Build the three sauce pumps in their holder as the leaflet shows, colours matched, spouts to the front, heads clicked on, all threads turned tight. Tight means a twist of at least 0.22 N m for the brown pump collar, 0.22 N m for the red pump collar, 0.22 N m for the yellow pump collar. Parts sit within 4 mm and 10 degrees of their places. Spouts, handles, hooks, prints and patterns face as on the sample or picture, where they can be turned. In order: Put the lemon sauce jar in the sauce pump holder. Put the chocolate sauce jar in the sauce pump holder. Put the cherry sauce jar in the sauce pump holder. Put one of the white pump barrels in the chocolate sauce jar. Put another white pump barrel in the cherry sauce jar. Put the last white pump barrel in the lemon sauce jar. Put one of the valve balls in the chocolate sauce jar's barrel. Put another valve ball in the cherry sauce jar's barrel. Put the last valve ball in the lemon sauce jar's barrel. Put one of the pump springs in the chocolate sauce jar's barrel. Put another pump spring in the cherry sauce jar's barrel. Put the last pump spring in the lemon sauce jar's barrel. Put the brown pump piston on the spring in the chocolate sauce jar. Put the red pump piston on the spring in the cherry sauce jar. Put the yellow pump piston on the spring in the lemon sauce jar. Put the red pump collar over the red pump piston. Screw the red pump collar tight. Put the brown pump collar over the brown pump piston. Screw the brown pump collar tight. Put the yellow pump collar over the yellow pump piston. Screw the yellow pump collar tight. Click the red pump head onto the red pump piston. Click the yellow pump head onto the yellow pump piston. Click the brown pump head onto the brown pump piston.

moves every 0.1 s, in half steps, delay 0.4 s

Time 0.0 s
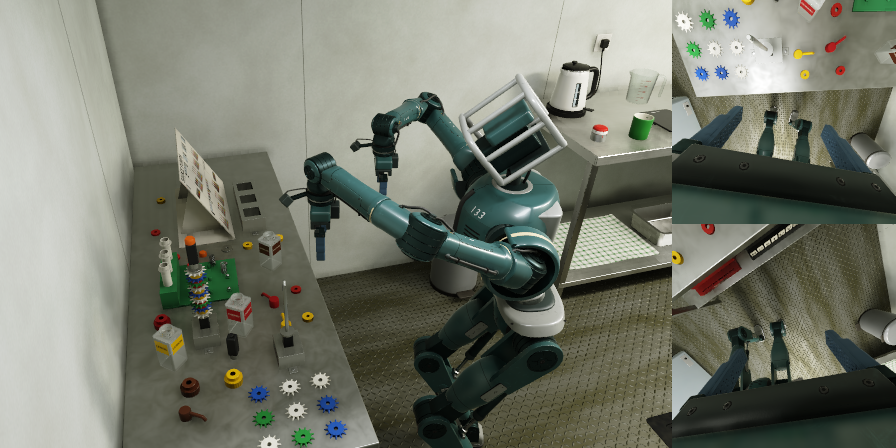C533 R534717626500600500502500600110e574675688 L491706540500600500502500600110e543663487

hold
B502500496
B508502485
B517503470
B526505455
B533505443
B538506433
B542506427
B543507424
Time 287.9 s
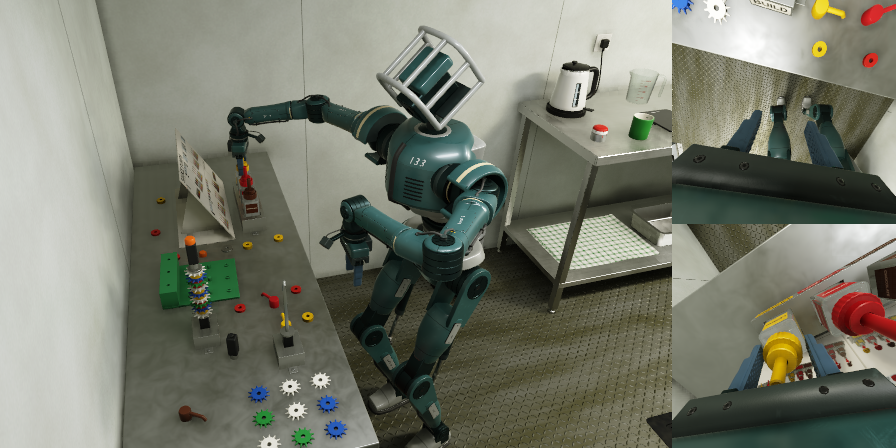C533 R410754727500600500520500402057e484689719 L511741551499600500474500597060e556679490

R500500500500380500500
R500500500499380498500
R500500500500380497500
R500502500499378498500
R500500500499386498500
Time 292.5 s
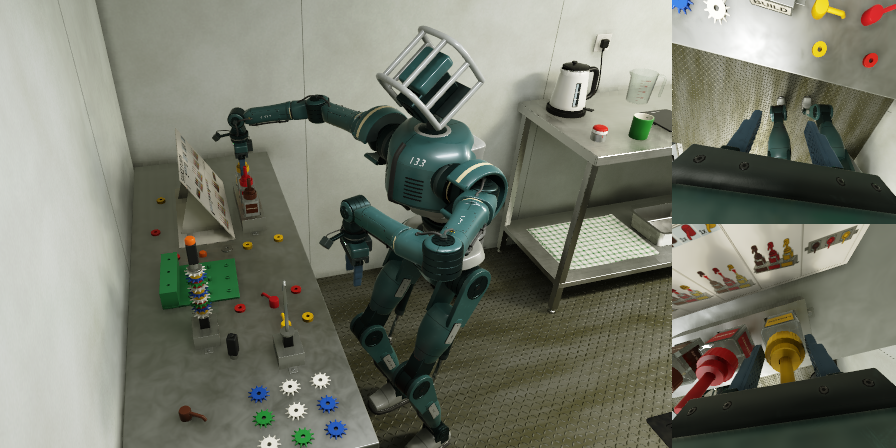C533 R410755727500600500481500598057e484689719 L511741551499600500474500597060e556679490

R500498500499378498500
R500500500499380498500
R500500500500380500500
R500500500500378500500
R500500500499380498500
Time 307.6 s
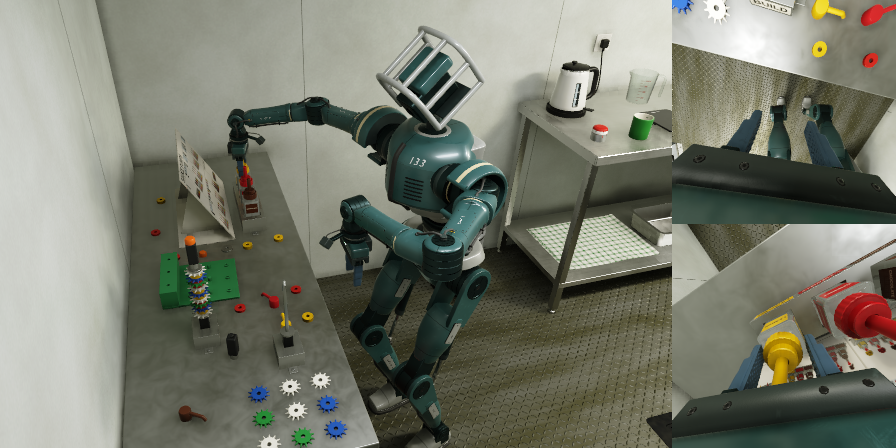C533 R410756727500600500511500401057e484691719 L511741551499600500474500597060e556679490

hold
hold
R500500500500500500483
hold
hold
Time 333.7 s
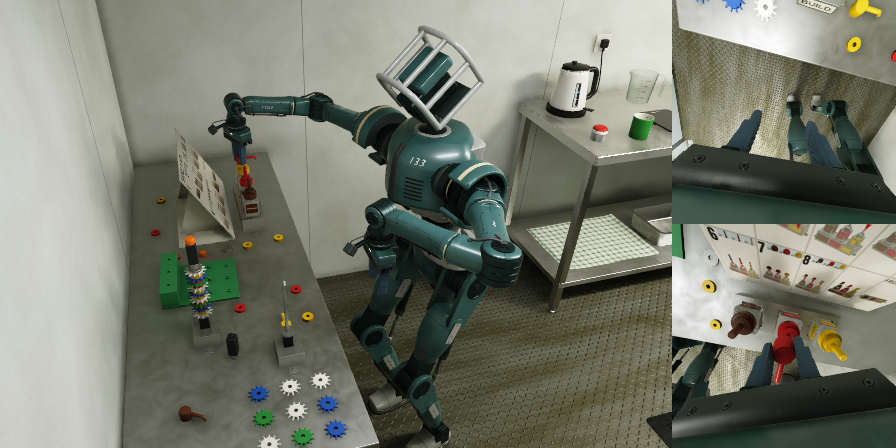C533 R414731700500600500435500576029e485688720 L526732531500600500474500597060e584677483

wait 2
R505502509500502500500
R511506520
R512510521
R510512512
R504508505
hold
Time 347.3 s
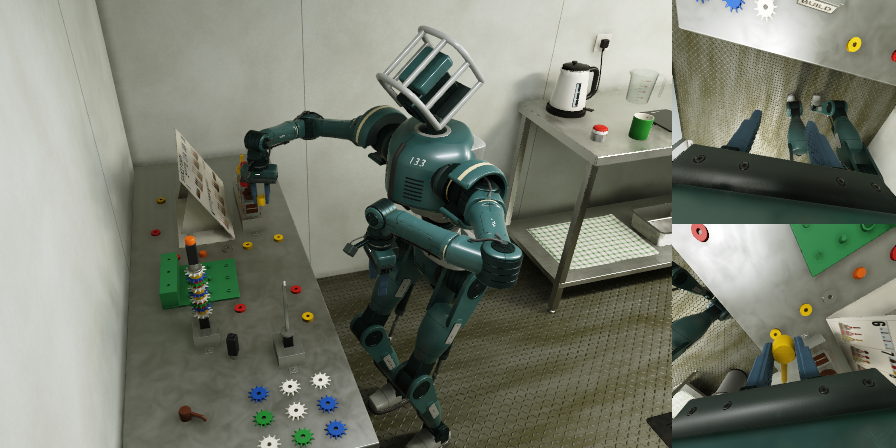C533 R437738648500600500401500510028e475700708 L526732531500600500474500596060e584677483

R465474606500532500500
R463476607501536502500
R462480605501538502500
R461484601500538500500
R460490597502538499500
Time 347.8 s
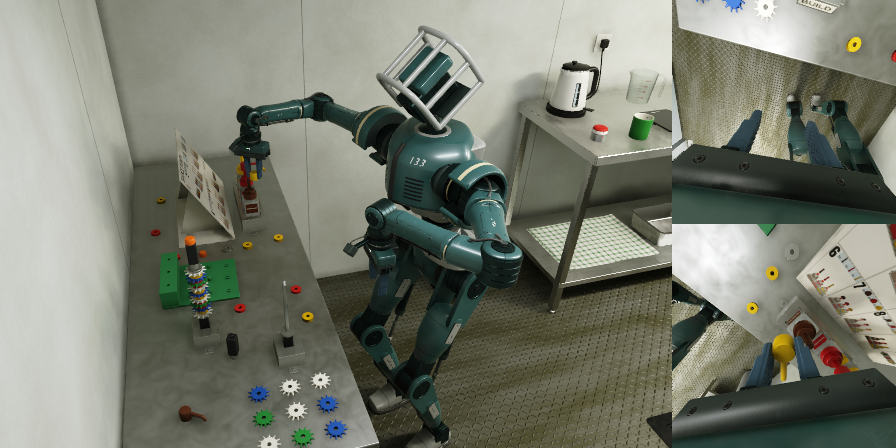C533 R429729675500600500407500536028e486688720 L526732531500600500474500596060e584677483

R460496594503538500500
R461506588501540502500
R463512581501540502500
R465518572501536502500
R468522562501532502500
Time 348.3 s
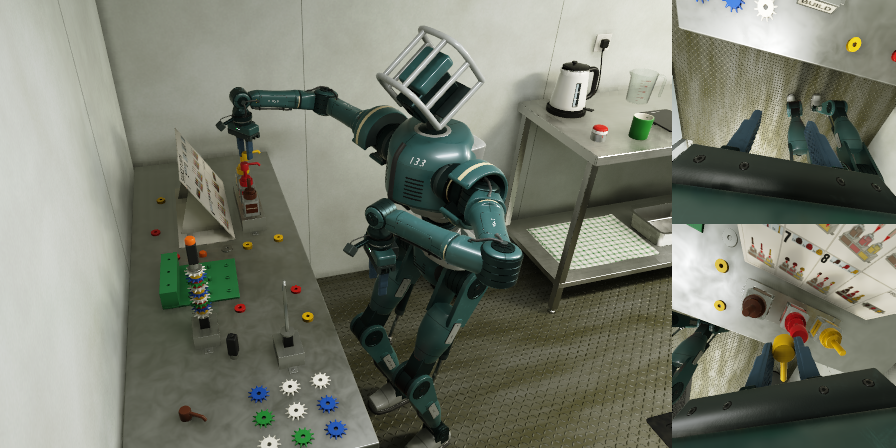C533 R419725702501600499424501565028e489684723 L526732531500600500474500597060e584677483

R478528543503522500500
R488530523503512500500
R496520508
R498508501
hold
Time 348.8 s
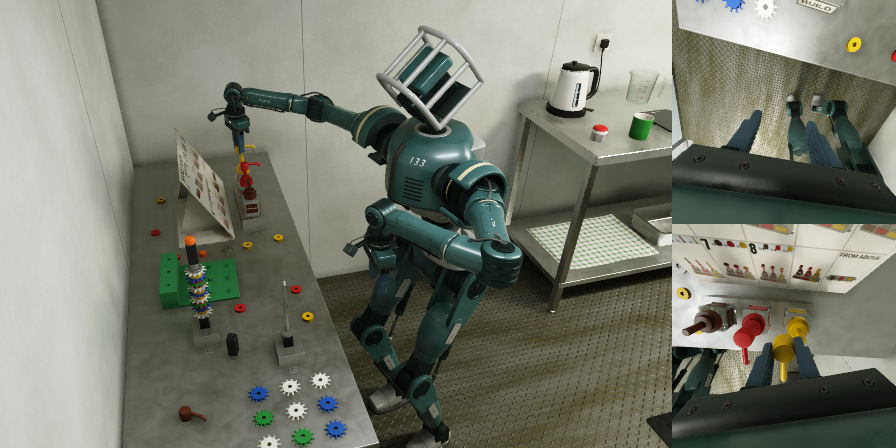C533 R410730722500600499450501586028e483689718 L526732531500600500474500597060e584677483

R499500498
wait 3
R503502513
R506504526
R507508528
R505510519
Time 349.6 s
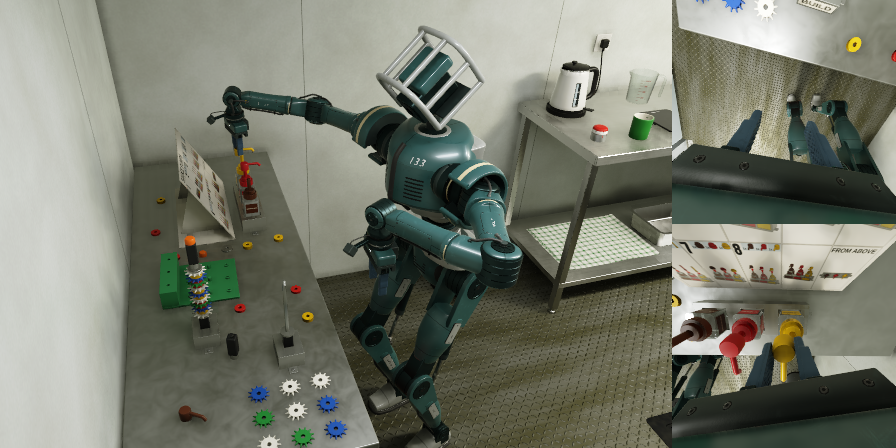C533 R409733723500600500451500587028e483690718 L526732531500600500474500597060e584677483

R503508507
hold
hold
hold
R500502500
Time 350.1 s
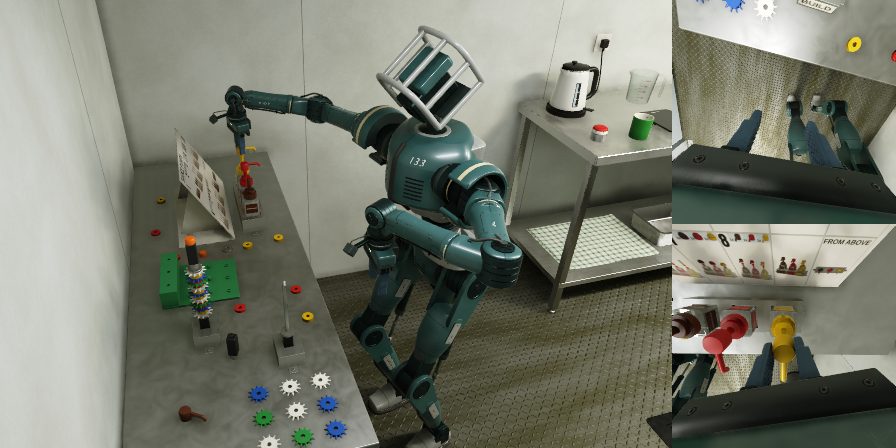C533 R410735728500600500451500587028e484689719 L526732531500600500474500597060e584677483

R499506498
R499510498
R500514500
R498514501
R498520501
R498502501
R498502501
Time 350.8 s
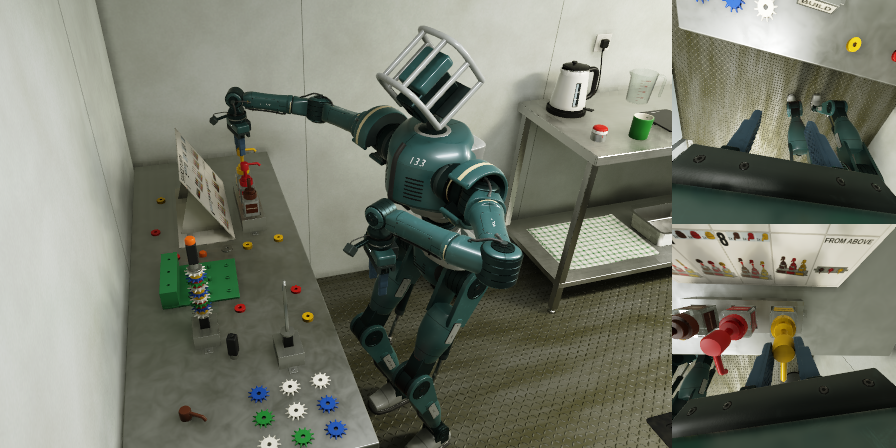C533 R410736727500600500451500587028e485689719 L526732531500600500474500597060e584677483

hold
hold
hold
hold
R500504500
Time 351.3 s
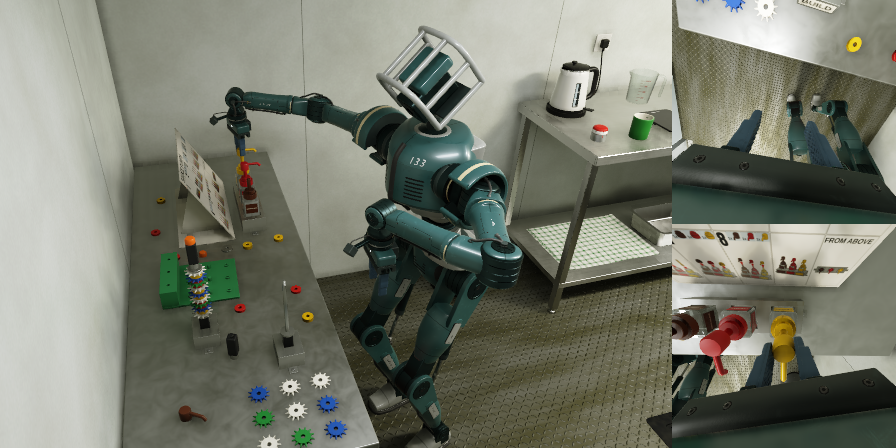C533 R410736728500600500451500587028e484689719 L526732531500600500474500597060e584677483

R500508500
R500510500499500498500
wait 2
R498506501
R498500501
hold
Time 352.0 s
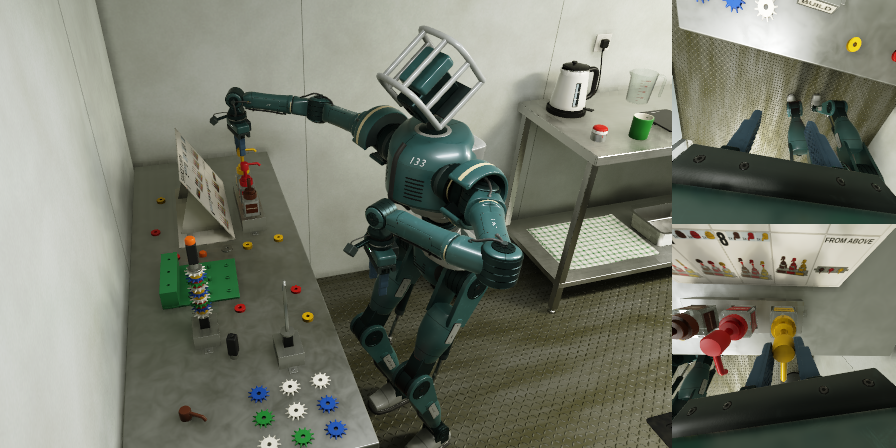C533 R410736727500600500451500587028e484690719 L526732531500600500474500597060e584677483

R501500502
hold
hold
hold
hold
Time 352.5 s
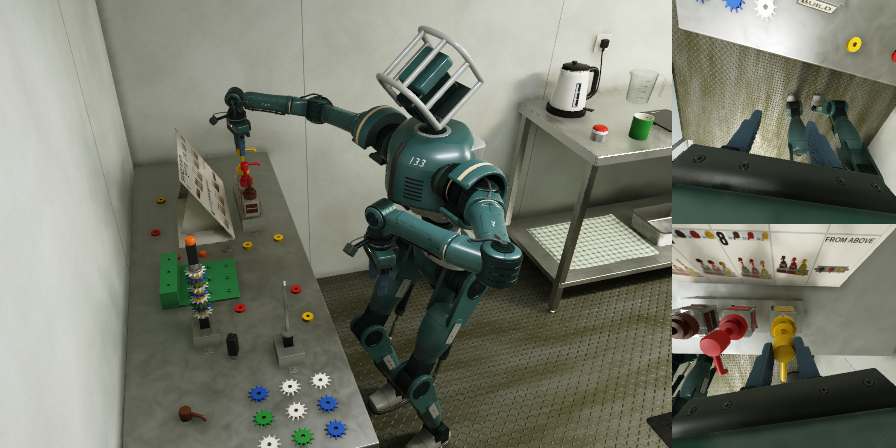C533 R410736727500600500451500587028e484690719 L526732531500600500474500597060e584677483

R502502499
R502504499
R502504499
R500506500
R500512500
R500516500
R500518500
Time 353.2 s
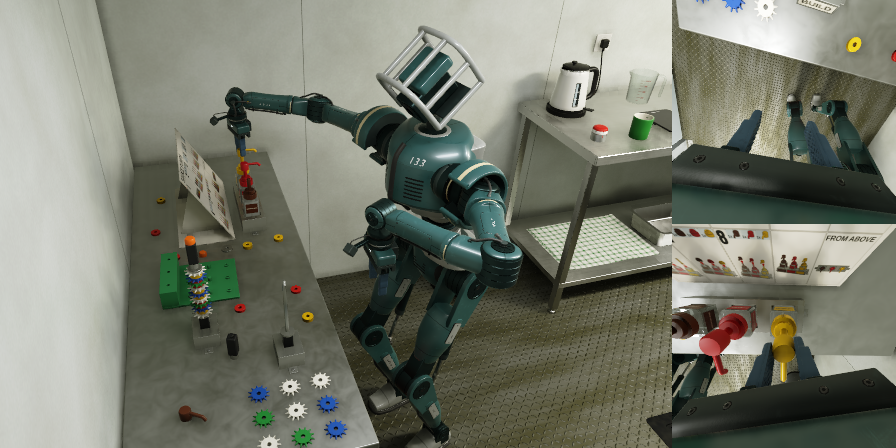C533 R411736727500600500451500587028e485689719 L526732531500600500474500597060e584677483

R500520500
R498502501500500500500
hold
hold
hold
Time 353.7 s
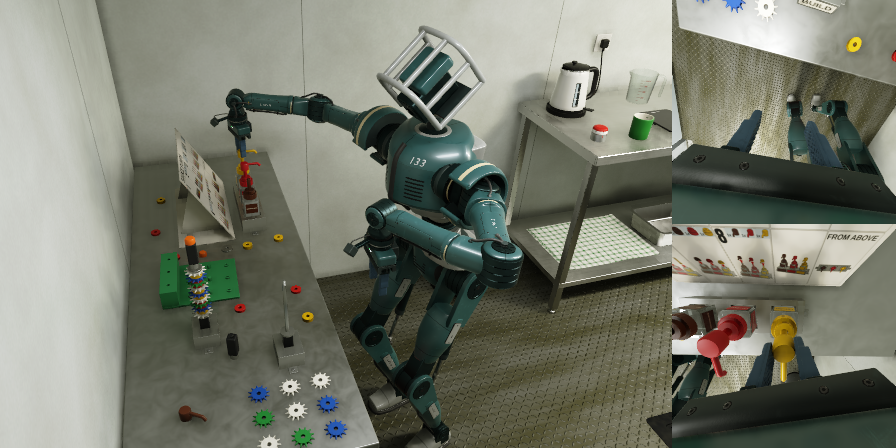C533 R411737727500600500451500587028e485689720 L526732531500600500474500597060e584677483

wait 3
R500504500
R502510499
R502514499
R501520502
R500524500
R500528500
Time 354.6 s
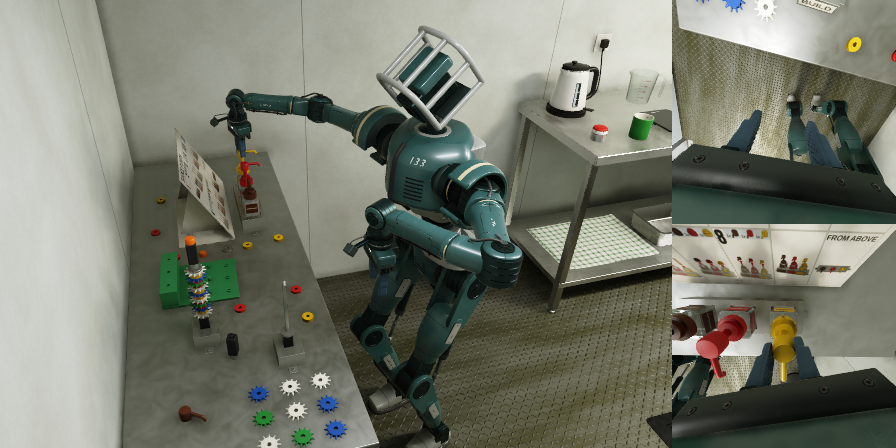C533 R410737727500600500451500587028e485689720 L526732531500600500474500597060e584677483

R500532500499500496500
R500536500
R500540500
R500538500
R500542500
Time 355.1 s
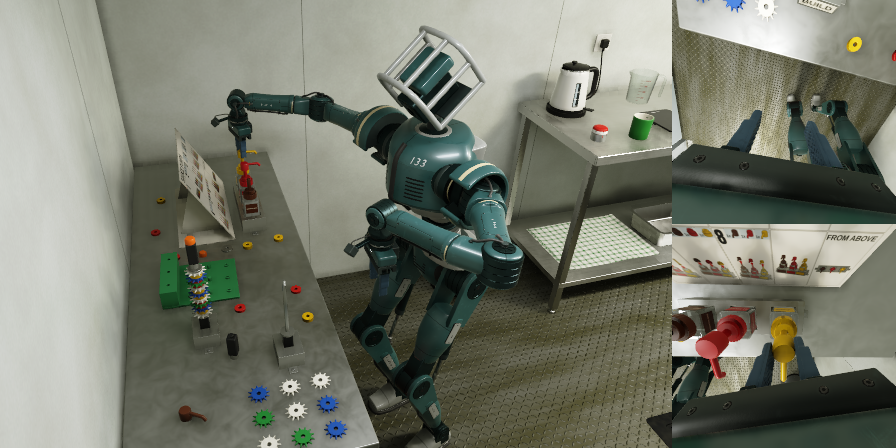C533 R411738727498600500451499587028e486689720 L526732531500600500474500597060e584677483

R500548500
R500550500
R497508503500500497500
R496506501
hold
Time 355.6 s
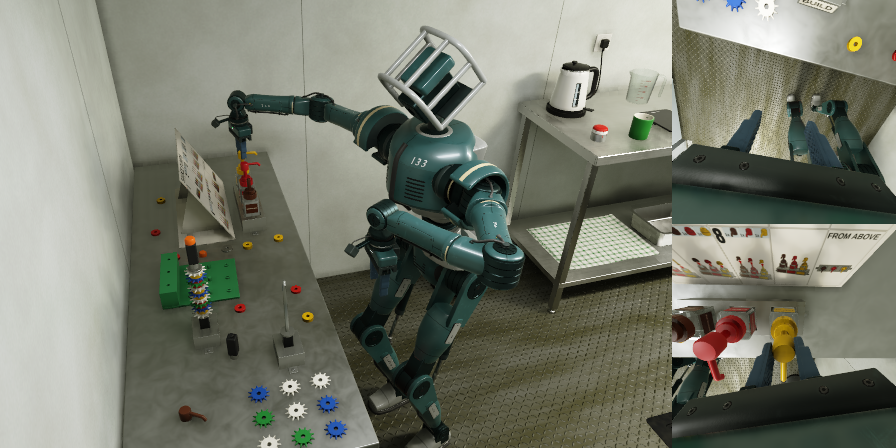C533 R411739727498600500452499588028e486689720 L527732531499600500474500597060e584677483

hold
hold
hold
R498502501
hold
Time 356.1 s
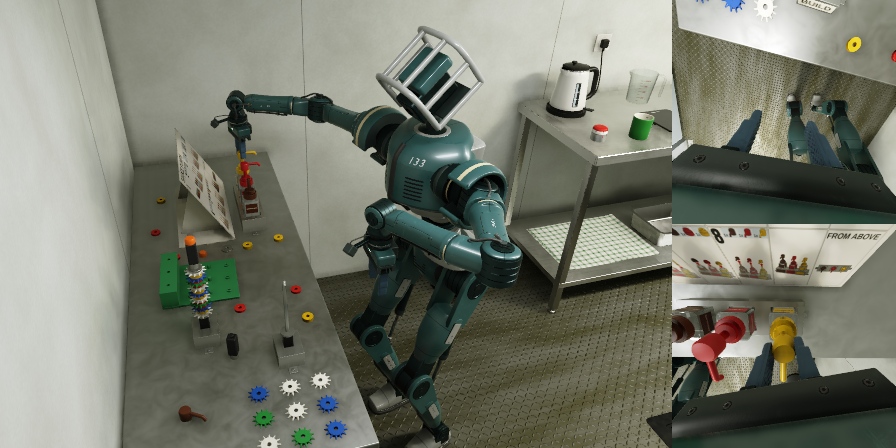C533 R410739728499600500452500588028e485689720 L526732531500600500474500597060e584677483

hold
hold
R500500500
hold
hold
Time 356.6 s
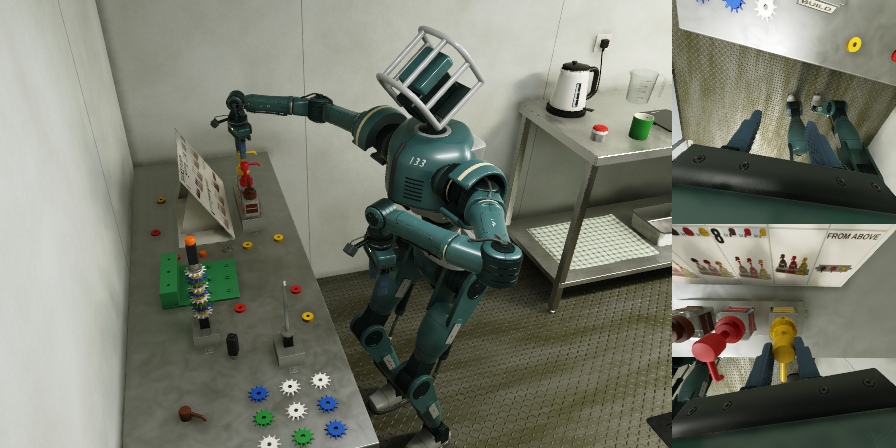C533 R410739728499600500452500588028e485689720 L526732531500600500474500597060e584677483

hold
R500504500499500498514
R502504499
R500488497
R500468500
R503444507502500499500
R508430519
R513430536
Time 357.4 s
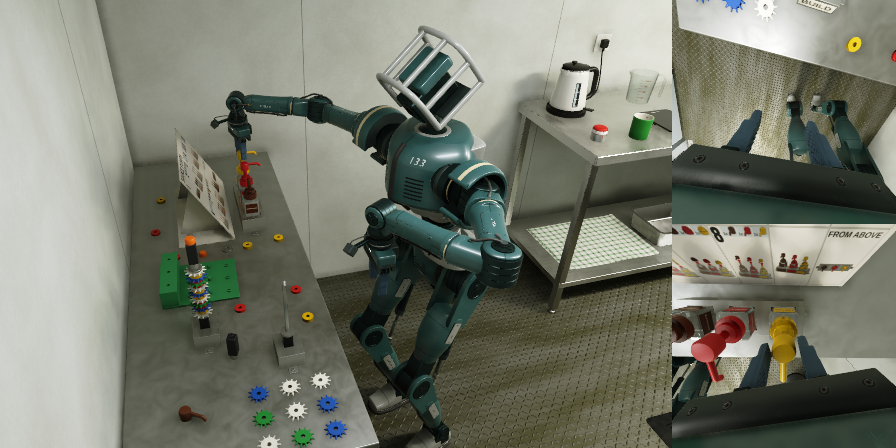C533 R410739728500600499452501588042e485690720 L526732531500600500474500597060e584677483

R519440546
R520456543
R514472530500500497500
R505486516
hold
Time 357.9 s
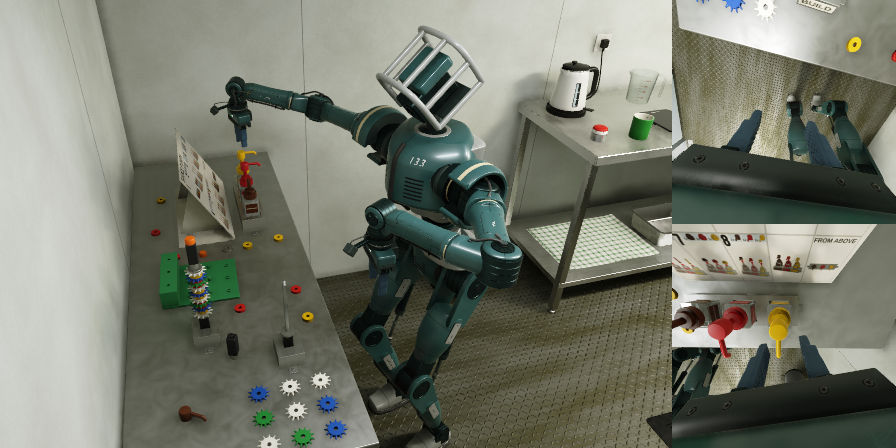C533 R412726731500600499451501587042e484688719 L526732531500600500474500596060e584677483

hold
hold
B500500498
B501500492
B502501482
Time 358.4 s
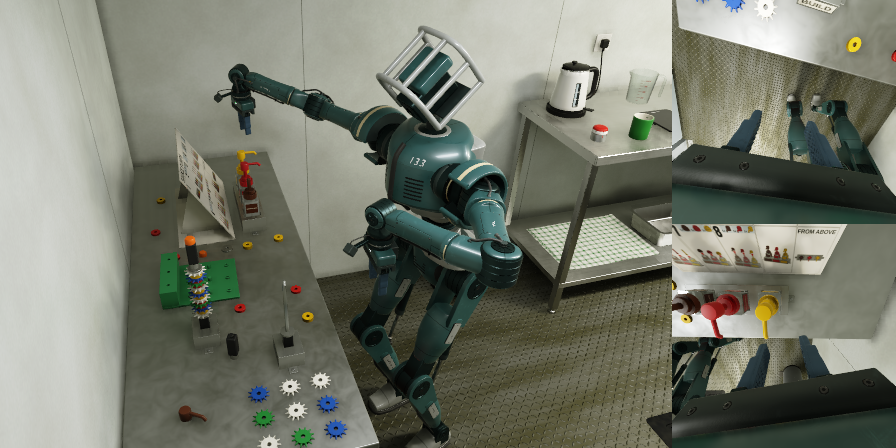C533 R415719738502600499451502587042e483686718 L526732531500600500474500597060e584677483

B503501472
B504501462
B505501454
B505501446
B506502439
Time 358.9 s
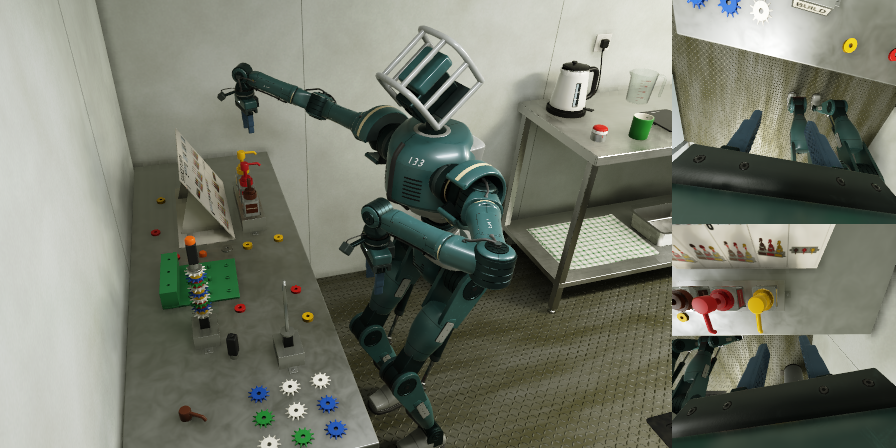C533 R419719743502600499454501589042e485686720 L523732532500600500477500597060e580677482

B507502431
B507502426
B508501422
B508502418
B509502417
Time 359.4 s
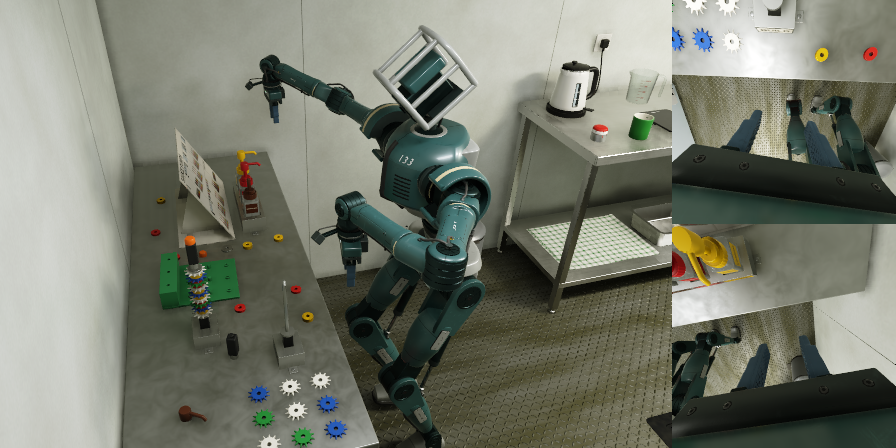C533 R443719768501600499472501596042e503686732 L506732541500600500496500600060e555677481

B508502415
B509502414
B508502416
B508502418
B508502422
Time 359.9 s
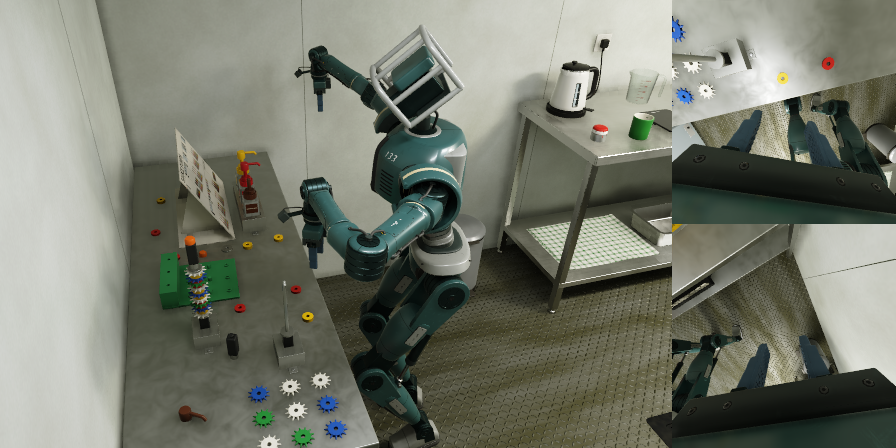C533 R494719798501600499504501600042e542686746 L482732563500600500527500596060e506677492

B508502426
B507502433
B506501438
B505501445
B505501454
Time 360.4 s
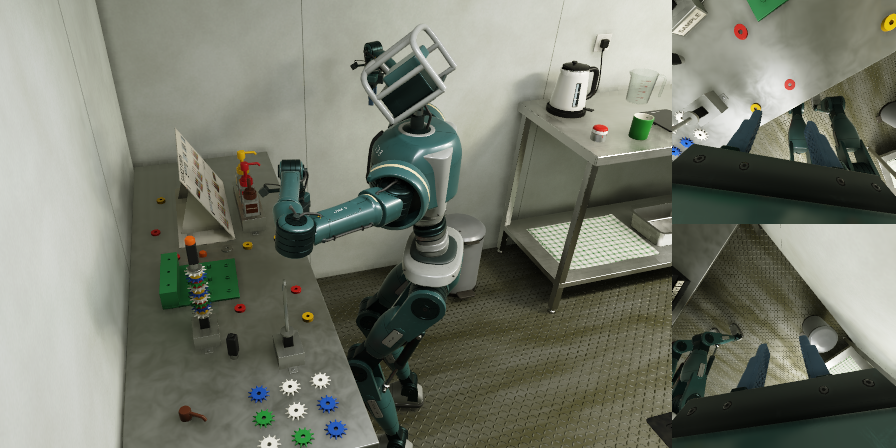C533 R542719809500600498530501595042e571686747 L469732586500600500552500586060e476677509

B504501463
B503501472
B501501482
B501500491
hold
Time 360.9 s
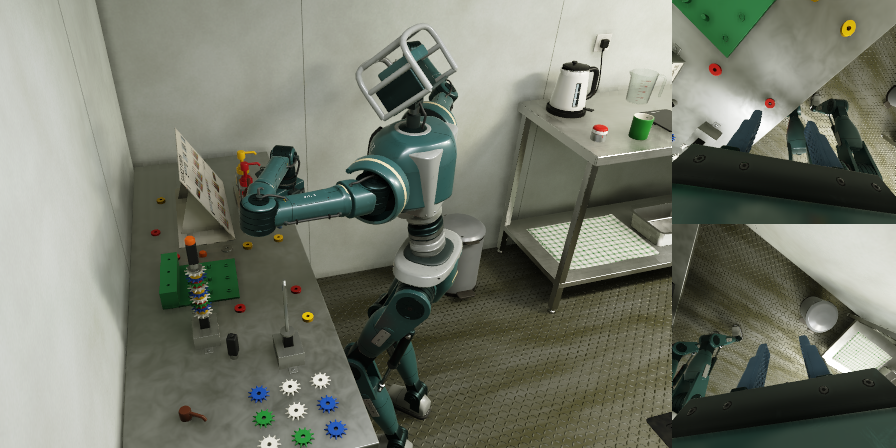C533 R581719809500600498549501587042e600686741 L462732607500600500569500573060e451677533

hold
hold
hold
hold
hold
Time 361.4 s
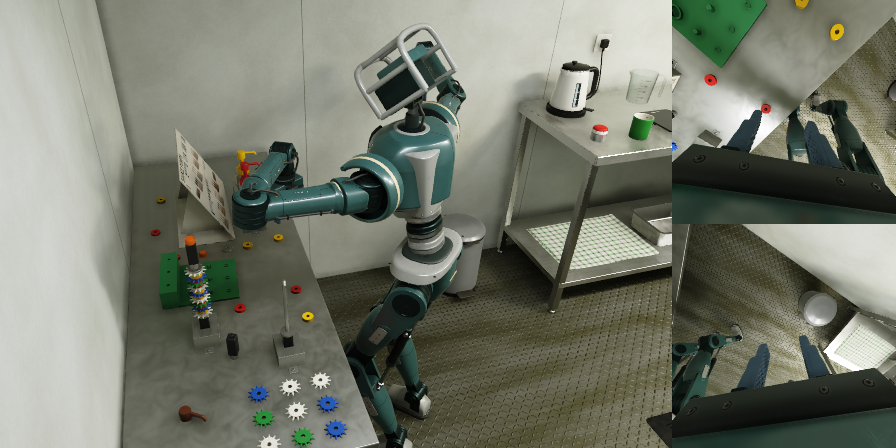C533 R587719809500600498552501585042e604686740 L462732611500600500571500570060e448677536

L497500490500492500486
L495498475499484498500
L492496458499474498500
L488494443499462498500
L482494427497450497500
L480494411498440494500
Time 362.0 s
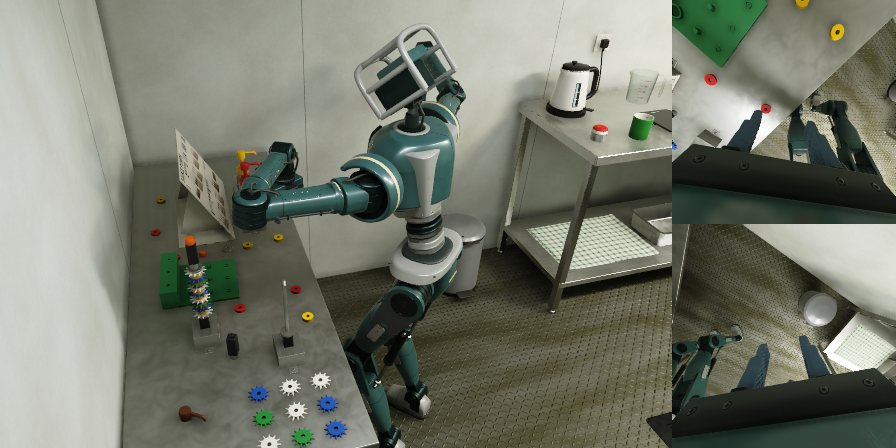C533 R587719809500600498552501585042e604686740 L462732610500600500570500572055e448677536

L478494397498432494500
L478494390498426494500
L479494388498424491500
L479496388498424491500
L478500390501424492500
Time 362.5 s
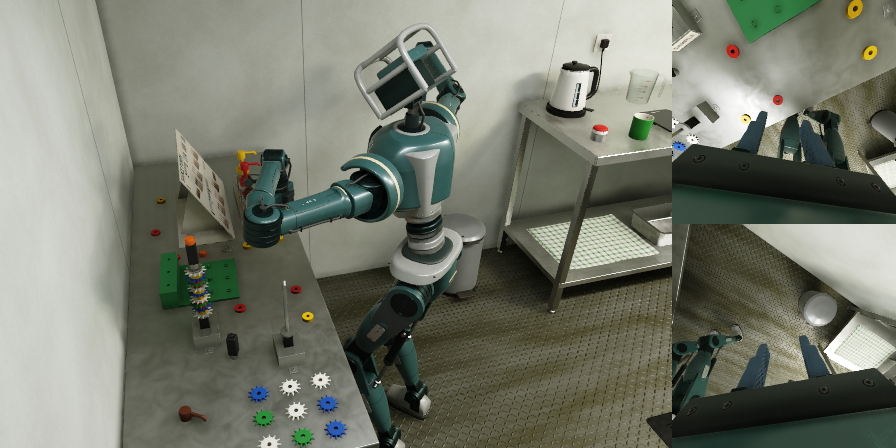C533 R587719809500600498552501585042e604686740 L458731594503600499539500592046e458680519

L476502388501420492500e599526454
L475506389504418492500e592526464
L474510395504420492500e580522474
L473514393505418493500e573516482
L471516395506414495500e567514487
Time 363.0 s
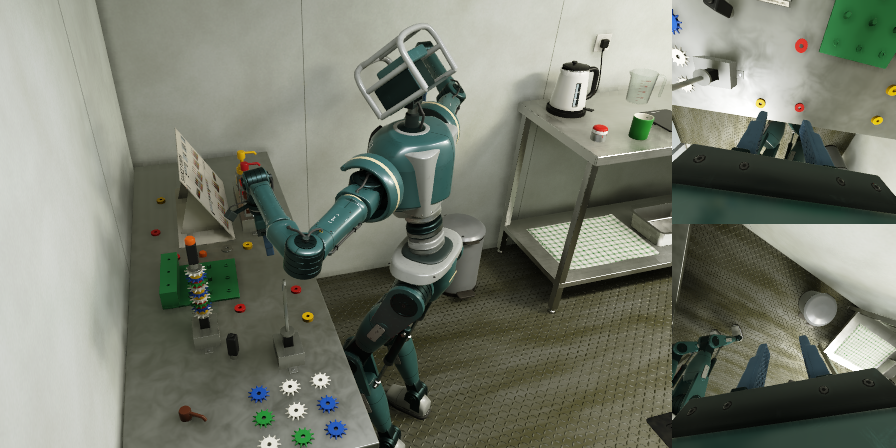C533 R587719809500600498552501585042e604686740 L452729565509600503473500596046e484685499

L468520397507414497500e555508492
L466526401507414497500e545510495
L464530405507414499500e539512497
L463534409507414499500e530512499
L461540411508412501500e523510500
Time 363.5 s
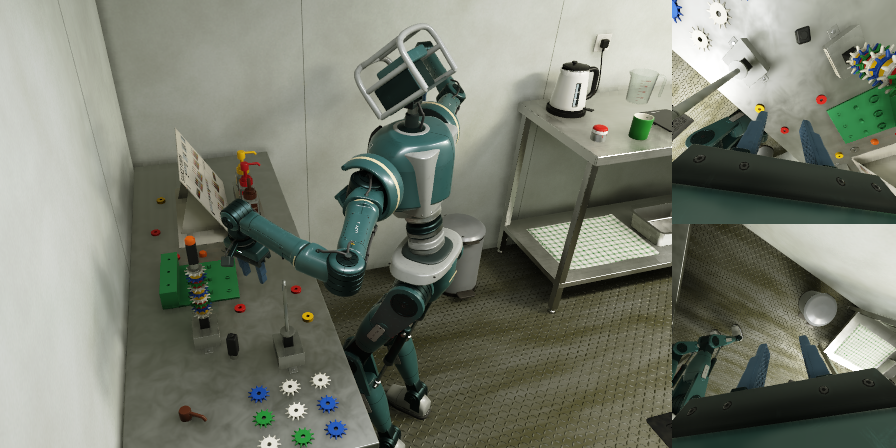C533 R587719809500600498552501585042e604686740 L445732534508598518410500544046e508691492

L459544415508414504500e518512501
L458548416507414505500e514514501
L456548420505416506500e507514502
L456552423505414506500e501512502
L454556424503414507500e497512503
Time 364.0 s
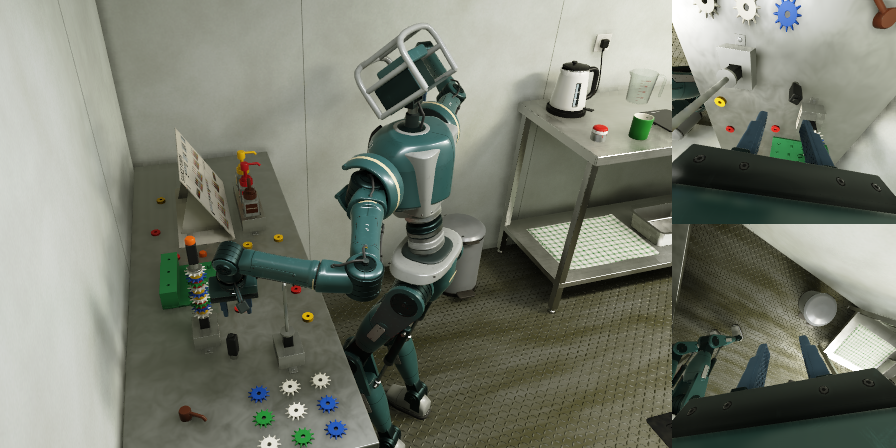C533 R588719809500600498552501585042e603687740 L435741510492596526405501468046e516694491

L454558424502414509500e490514503
L455558428500416510500
L459554433500422510500
L463548442499432508500
L469538453498444507500e470504504
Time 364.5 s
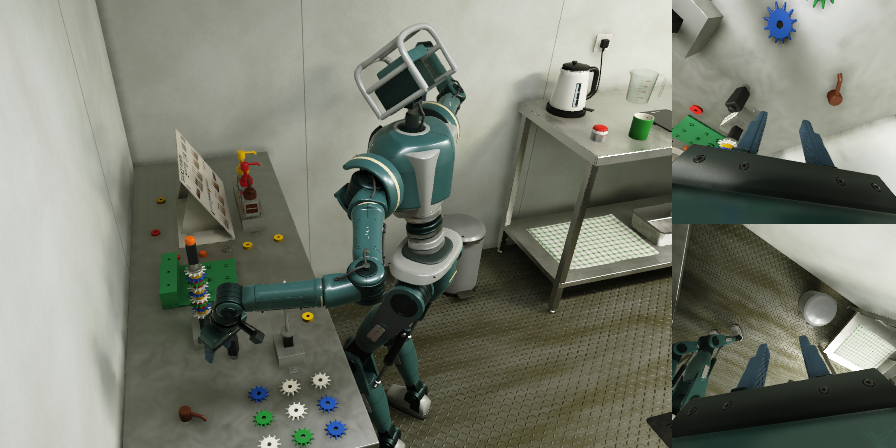C533 R587719809500600498552501585042e604686740 L424755489469594516455501411046e515697492

L474530465498454507500
L481522474498468504500
L489514483500480503500
L494506492498490501500
hold
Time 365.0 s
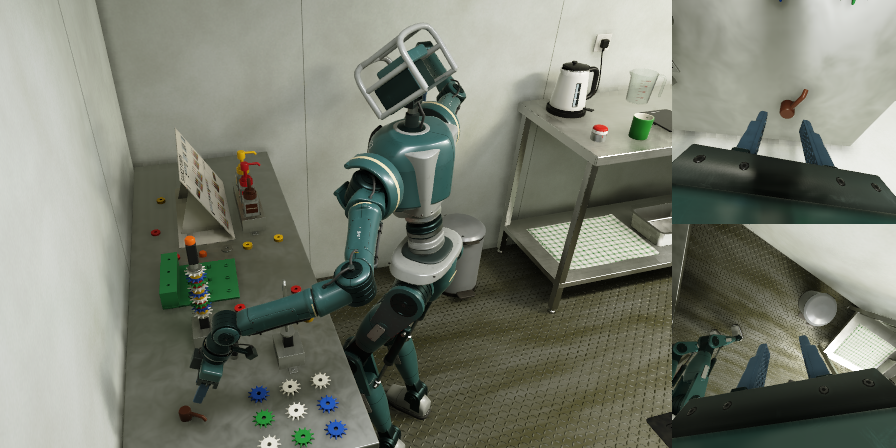C533 R587719809500600498552501585042e604686740 L416767474460592495512500401046e509698493

hold
L500500500500500500500
hold
hold
hold
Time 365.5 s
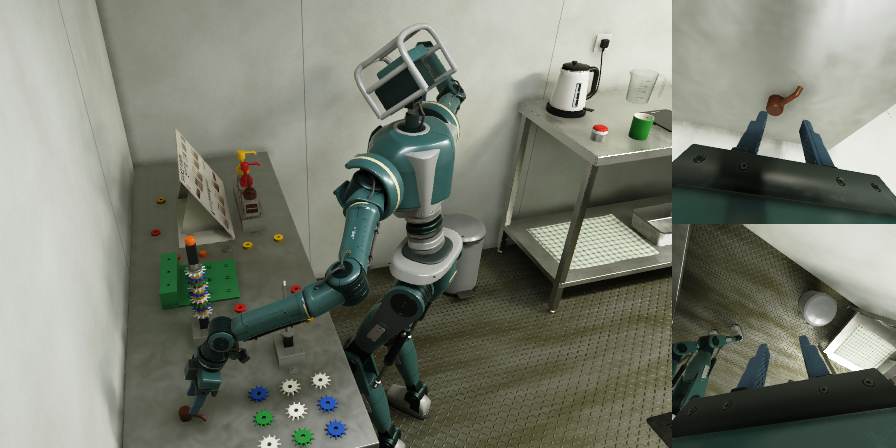C533 R587719809500600498552501585042e604686740 L413770470460591487529500404046e506698493

L495506504500508500500
L489514506500516500500
L485522510500526500500
L482530509500532500500
L478540508500526500500e466520512
L477544503500514500500e467526516
L480536498500506500500e481550521
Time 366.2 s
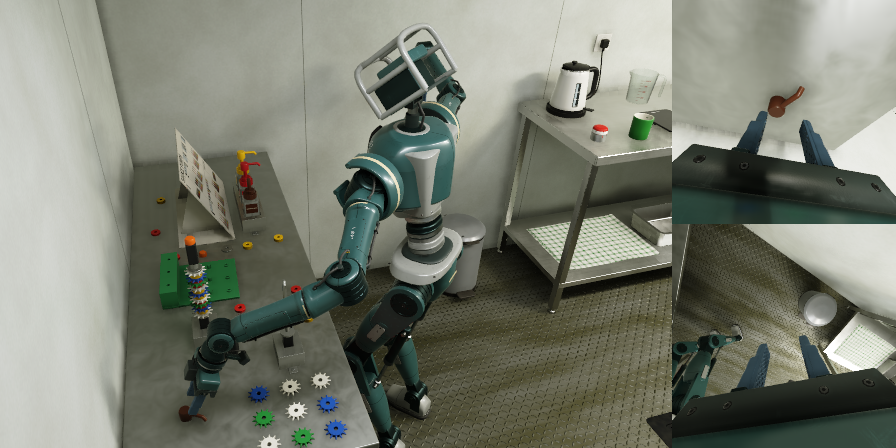C533 R588719809500600498552501585042e604686740 L412772471459591490524500403046e504698493

L487528500e492564522
L495520504e498550517
hold
hold
L500500500500500500472
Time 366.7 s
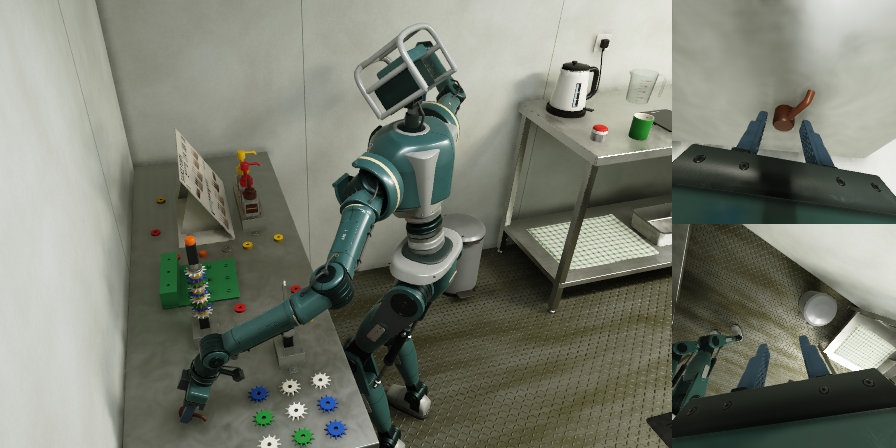C533 R587719809500600498552501585042e604686740 L407780472458591497506499400046e497705497

hold
hold
hold
hold
hold
